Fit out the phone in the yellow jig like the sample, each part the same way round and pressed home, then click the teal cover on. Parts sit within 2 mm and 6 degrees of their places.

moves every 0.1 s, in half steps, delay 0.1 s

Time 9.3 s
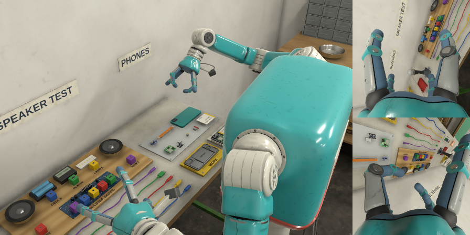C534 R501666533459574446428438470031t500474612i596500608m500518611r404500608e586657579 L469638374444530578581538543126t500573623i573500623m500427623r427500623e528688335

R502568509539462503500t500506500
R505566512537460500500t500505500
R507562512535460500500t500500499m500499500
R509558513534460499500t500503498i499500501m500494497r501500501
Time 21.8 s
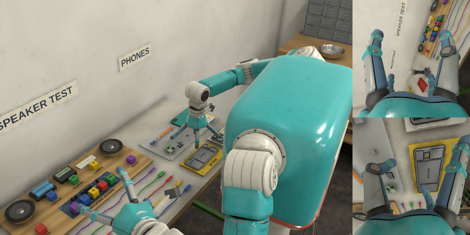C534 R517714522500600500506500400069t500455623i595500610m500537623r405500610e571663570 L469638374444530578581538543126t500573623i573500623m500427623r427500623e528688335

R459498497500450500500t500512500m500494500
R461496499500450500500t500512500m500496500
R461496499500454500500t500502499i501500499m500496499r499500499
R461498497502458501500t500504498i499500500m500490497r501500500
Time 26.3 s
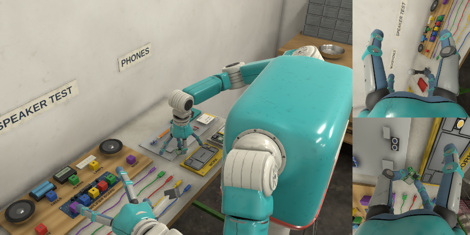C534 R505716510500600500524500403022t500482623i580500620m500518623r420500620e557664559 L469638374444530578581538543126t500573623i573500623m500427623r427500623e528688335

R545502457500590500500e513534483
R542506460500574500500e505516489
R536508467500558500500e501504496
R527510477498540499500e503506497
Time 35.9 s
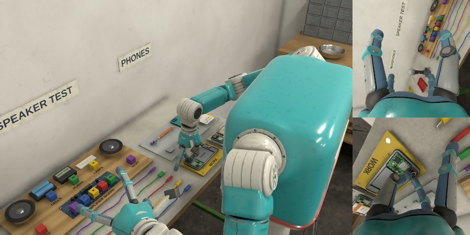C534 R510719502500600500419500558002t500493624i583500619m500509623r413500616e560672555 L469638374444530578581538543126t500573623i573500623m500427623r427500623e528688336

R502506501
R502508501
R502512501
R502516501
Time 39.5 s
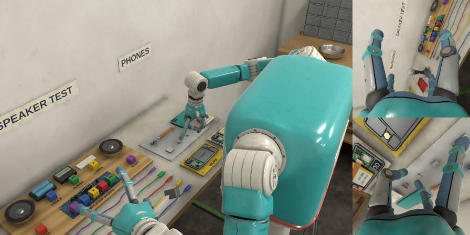C534 R517713541499600501419498559024t500481623i592500612m500519623r408500612e580663574 L469638374444530578581538543126t500573623i573500623m500427623r427500623e528688336

R513504572
R510506555
R507508535
R503506518
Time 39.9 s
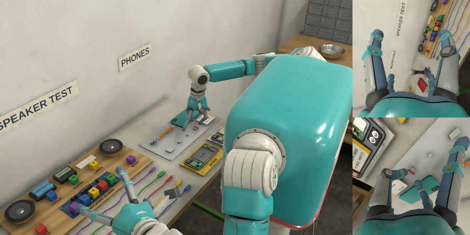C534 R520715556499600501420499560024t500481623i592500612m500519623r408500612e588660579 L469638374444530578581538543126t500573623i573500623m500427623r427500623e528688336

hold
hold
hold
R498506499499502498500
R498516499495502495500
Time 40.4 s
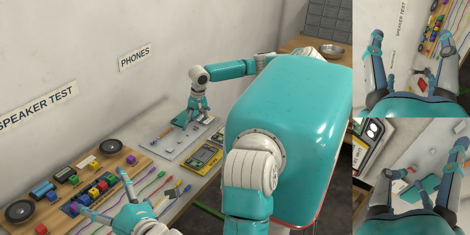C534 R520716557499600501420499560024t500481623i592500612m500519623r408500612e589660579 L469638374444530578581538543126t500573623i573500623m500427623r427500623e528688336

R499520502
R500518500
R501512498
R501508498
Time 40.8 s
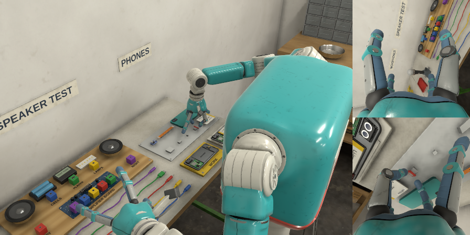C534 R520720557501600499420502560024t500481623i592500612m500519623r408500612e588662578 L469638374444530578581538543126t500573623i573500623m500427623r427500623e528688336

hold
hold
Rt500504500m500496500
Rt500505500m500495500
hold
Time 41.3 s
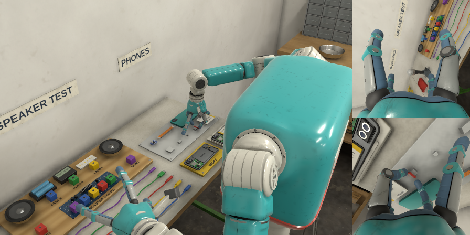C534 R520721557501600499420502560021t500483623i592500612m500517623r408500612e588662577 L469638374444530578581538543126t500573623i573500623m500427623r427500623e528688336

Rt500505500m500495500
Rt500505500m500495500
Rt500505500m500495500
Rt500505500m500495500
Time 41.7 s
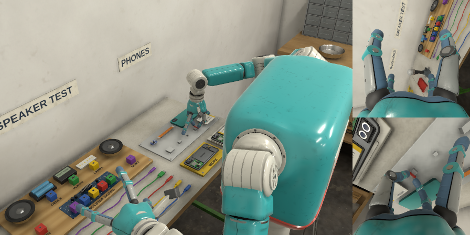C534 R520721557501600499420502560011t500488623i592500612m500513623r408500612e588662577 L469638374444530578581538543126t500573623i573500623m500427623r427500623e528688336

Rt500505500m500495500
Rt500501499m500497498
Rt500505497i502500498m500492495r498500498
Rt500505496i499500501m500491494r501500501
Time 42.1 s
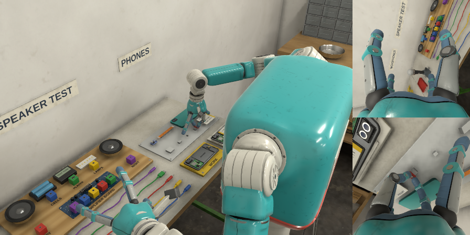C534 R520721557501600499420502560006t500490624i592500612m500510624r408500612e588662577 L469638374444530578581538543126t500573623i573500623m500427623r427500623e528688336

Ri497500502r503500502
Ri497500502r503500502
Ri497500502r503500502
Ri495500503r505500503
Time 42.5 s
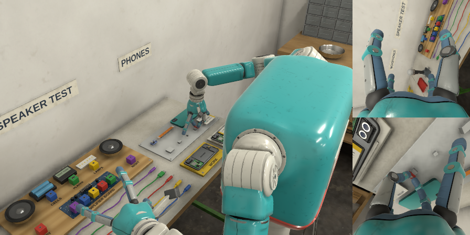C534 R520721557501600499420502560007t500490623i588500615m500510623r412500615e588662577 L469638374444530578581538543126t500573623i573500623m500427623r427500623e528688336

R500496500i495500503r505500504e497492503
R500486500
R501474498i495500503r504500502
R501468496500508500500i495500503r499500499
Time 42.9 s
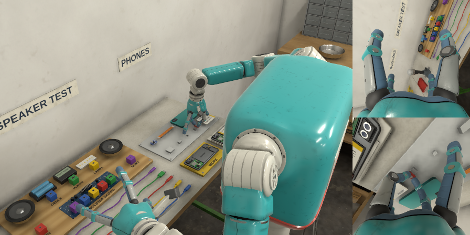C534 R519719557501600499420502560007t500490623i583500618m500510623r416500618e588660578 L469638374444530578581538543126t500573623i573500623m500427623r427500623e528688336

R499470498500516500500
R497478497502532501500r501500500
R495486495501546502500
R493496494501552502500
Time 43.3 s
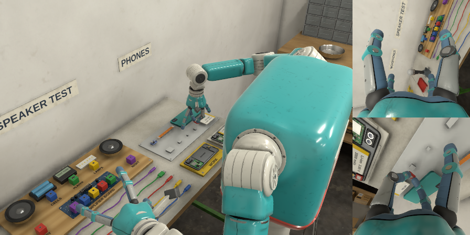C534 R519714556501600500436501576007t500490623i580500620m500510623r417500618e588660578 L469638374444530578581538543126t500573623i573500623m500427623r427500623e528688336

R493504494500550500500r504500502
R495512495500538500500
R497518497501524502500
R498518499
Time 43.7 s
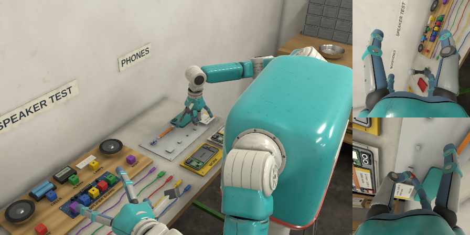C534 R518716555500600500459500591007t500490623i580500620m500510623r421500620e587662577 L469638374444530578581538543126t500573623i573500623m500427623r427500623e528688336

R500518500500502500500
R502514501
R502512499
R501510498
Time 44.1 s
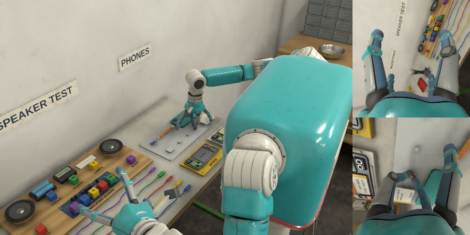C534 R518720555500600500461500592007t500490623i580500620m500510623r421500620e587665576 L469638374444530578581538543126t500573623i573500623m500427623r427500623e528688336

R500508500m500492496r499500500
R500500500t500501499i502500499m500498499r498500499
R502496501t500501500m500498499r497500499
Rm500497498r499500499
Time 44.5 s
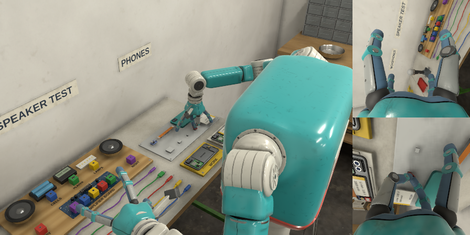C534 R517721555500600500461500592000t500494621i580500620m500505621r420500620e587665575 L469638374444530578581538543126t500573623i573500623m500427623r427500623e528688336

R500496500t500502499i500500499m500496498
Rt500502502i515500489m500500503r485500489
hold
Rt500503501m500499502
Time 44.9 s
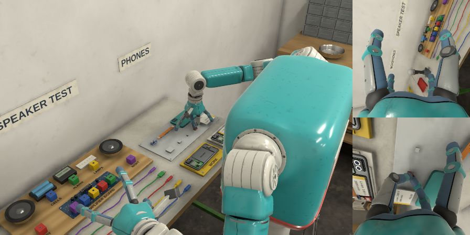C534 R517721555500600500461500592000t500495623i590500613m500506623r409500613e587665575 L469638374444530578581538543126t500573623i573500623m500427623r427500623e528688336

R502492501t500501499m500497499r495500496
R502486499t500506497i499500501m500491495r501500501
R502480494500492500500t500507496i495500504m500490494r505500504
R503480488500482500500
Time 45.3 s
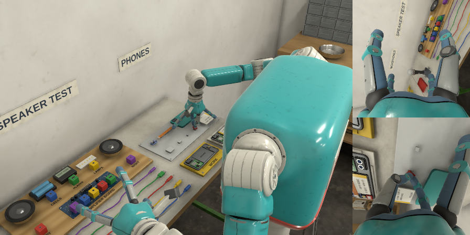C534 R518719555500600500460500592000t500495623i595500610m500505623r405500609e587665576 L469638374444530578581538543126t500573623i573500623m500427623r427500623e528688336

R506486485500476500500i495500504m500491495r505500504
R505494491500484500500i495500504r505500504
R501498496500494500500i494500504r505500504
R500498500i494500504r506500504
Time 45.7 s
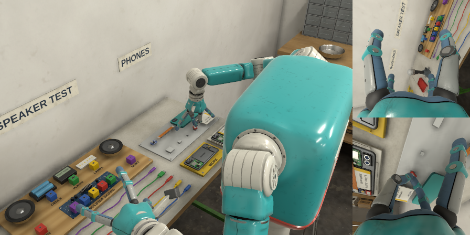C534 R518717553500600500449500586000t500496623i589500615m500505623r411500614e587663576 L469638374444530578581538543126t500573623i573500623m500427623r427500623e528688336

Rt500504498i495500503m500495497r503500502
Rt500503498r500500499
R500498500500502500500t500501498i500500499m500498498r497500498
R501496502500504500500t500493500i507500496m500506500r493500495
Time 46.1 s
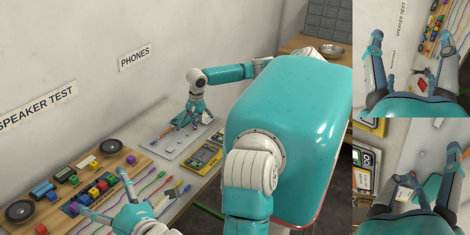C534 R518717553500600500449500586000t500495623i583500618m500505623r415500617e587663576 L469638374444530578581538543126t500573623i573500623m500427623r427500623e528688336

R501494504500508500500t500487500i512500492m500513500r491500493
R500492506500514500500t500486501i511500492m500514501r492500493
R500492506500518500500t500491500
R500492506500518500500i503500497
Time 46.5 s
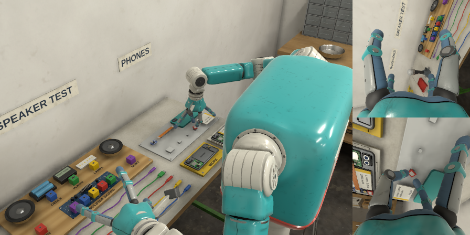C534 R518716554500600500457500590022t500482623i594500611m500517623r405500609e587663576 L469638374444530578581538543126t500573623i573500623m500427623r427500623e528688336

R501494504500514500500i503500497m500502500
R501494504500510500500
Ri502500498
hold
